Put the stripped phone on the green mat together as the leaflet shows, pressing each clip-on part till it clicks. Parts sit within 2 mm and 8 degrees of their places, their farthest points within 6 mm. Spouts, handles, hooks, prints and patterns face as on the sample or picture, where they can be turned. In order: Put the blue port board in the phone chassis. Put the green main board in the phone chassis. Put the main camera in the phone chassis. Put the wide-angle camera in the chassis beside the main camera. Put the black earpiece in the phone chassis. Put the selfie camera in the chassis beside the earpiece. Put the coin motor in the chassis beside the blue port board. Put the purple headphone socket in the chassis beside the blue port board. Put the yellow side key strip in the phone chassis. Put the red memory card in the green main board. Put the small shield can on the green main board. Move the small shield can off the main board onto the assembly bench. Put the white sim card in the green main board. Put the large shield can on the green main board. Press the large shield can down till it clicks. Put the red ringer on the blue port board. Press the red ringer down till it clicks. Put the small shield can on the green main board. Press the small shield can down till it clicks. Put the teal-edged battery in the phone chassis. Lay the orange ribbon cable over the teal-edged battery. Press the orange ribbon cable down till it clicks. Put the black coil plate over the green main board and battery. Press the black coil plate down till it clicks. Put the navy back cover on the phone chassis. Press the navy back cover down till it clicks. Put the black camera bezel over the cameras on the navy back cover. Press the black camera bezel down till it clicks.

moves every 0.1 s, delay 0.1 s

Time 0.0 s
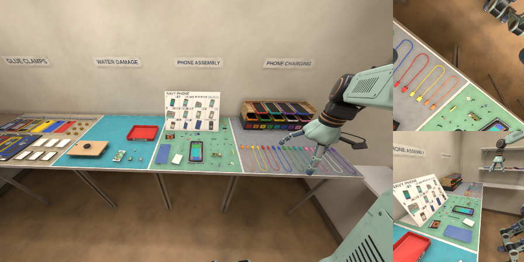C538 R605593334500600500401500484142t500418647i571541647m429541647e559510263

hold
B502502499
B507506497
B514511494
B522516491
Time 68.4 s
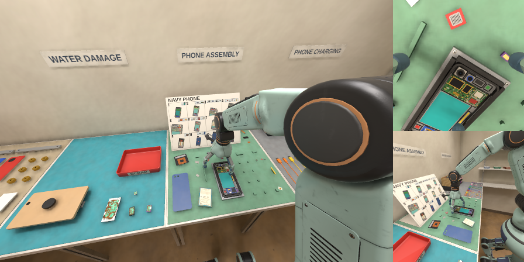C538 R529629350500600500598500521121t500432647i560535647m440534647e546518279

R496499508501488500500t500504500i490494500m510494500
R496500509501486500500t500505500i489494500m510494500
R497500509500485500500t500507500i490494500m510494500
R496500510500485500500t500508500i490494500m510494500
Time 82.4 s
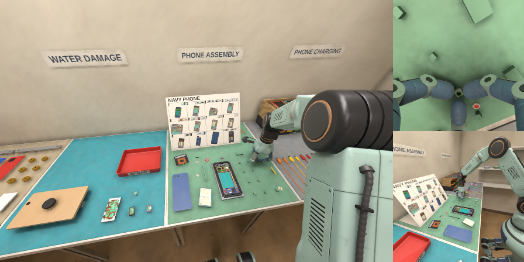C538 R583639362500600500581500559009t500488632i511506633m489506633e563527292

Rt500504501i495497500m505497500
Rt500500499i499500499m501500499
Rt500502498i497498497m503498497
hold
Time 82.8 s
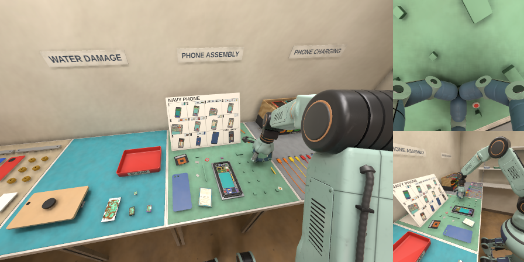C538 R583638362500600500581500559004t500490634i509505634m491505634e563527292

hold
R500497500
R499493500
R492487499500499500500
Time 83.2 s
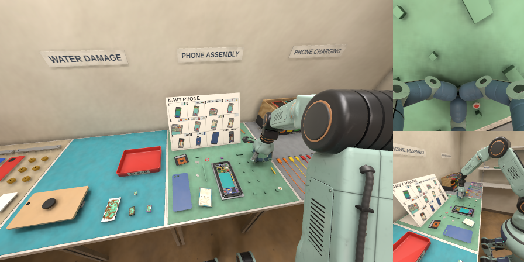C538 R583638362500600500581500559004t500490632i509505633m491505633e563527292

R482484497
R468488493500499500500
R455495491500498500500
R450498491
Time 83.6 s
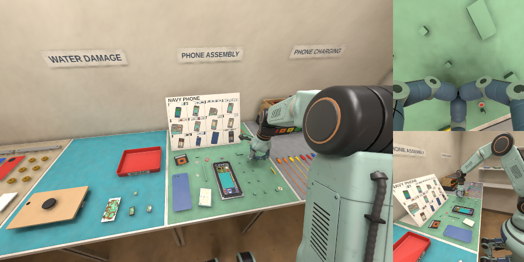C538 R573632360500600500580500560004t500490632i509505633m491505633e558523287

R449499490500498500500
R450501490
R451502490500498501500
R461507493
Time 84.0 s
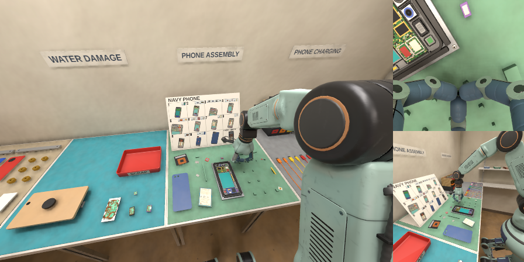C538 R550632355501600500579499562004t500490632i509505633m491505633e551520283

R474511495500499501500
R488508498
R497503499
hold
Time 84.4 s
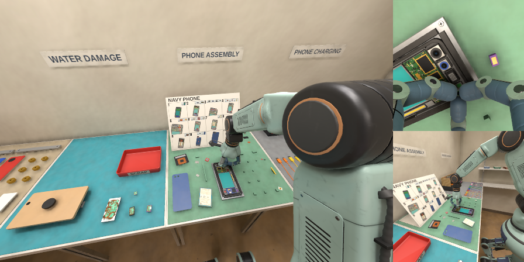C538 R541635353500600500578500563004t500490632i509505633m491505633e549521284

hold
hold
hold
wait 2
R500502501t500503498i498498498m502497498
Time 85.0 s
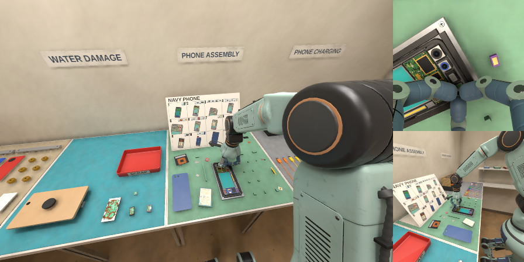C538 R541636353500600500578500563004t500490632i509505633m491505633e549521284

R500503501500501500500
hold
R500501500
R500501500
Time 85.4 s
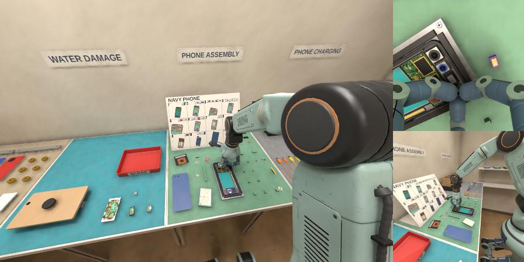C538 R541636354500600500578500562005t500490632i509505633m491504633e549521284

hold
hold
Rt500501499i499499499m501499499
Rt500499500i499500500m501500500
Rt500498500i502501500m498501500
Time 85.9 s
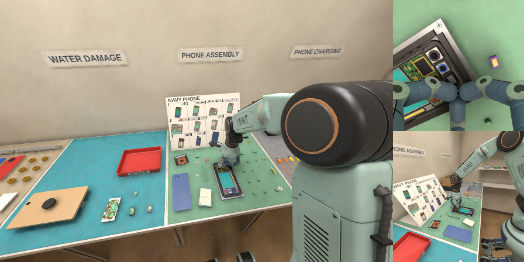C538 R541637354500600500578500562005t500490632i509505632m491504633e549521285

Rt500496500i503502500m497502500
Rt500497500
hold
Rm498501500
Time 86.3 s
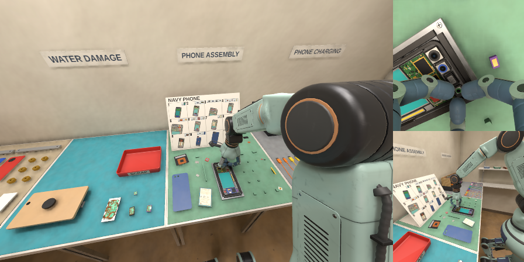C538 R541637354500600500578500562011t500486632i512506632m488506632e549521285

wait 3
R500498500
R500496500
R500493500
R500492500
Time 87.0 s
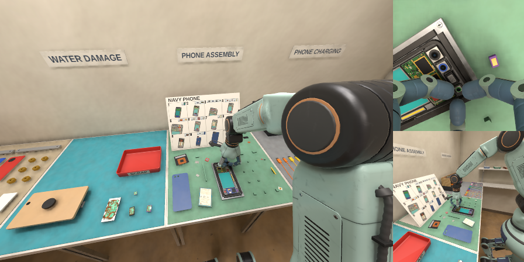C538 R541636354500600500578500562012t500486632i512506632m487506632e549521284

R500495500m500501500
hold
hold
R508498502500503499500i501501500
